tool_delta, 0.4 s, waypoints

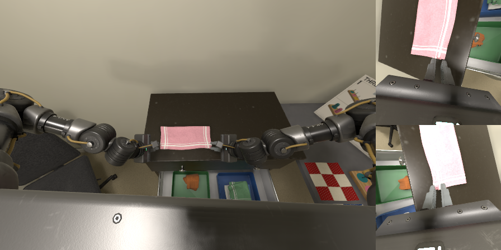R 120 618 285, -49 75 44, 0 -50 86, 14. L -149 614 282, 35 81 47, 0 50 -87, 14. Base. Camera 1051, 0 84 54, 100 0 0

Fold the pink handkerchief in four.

R497503485500500502503 L504497491499500499503 B500500500
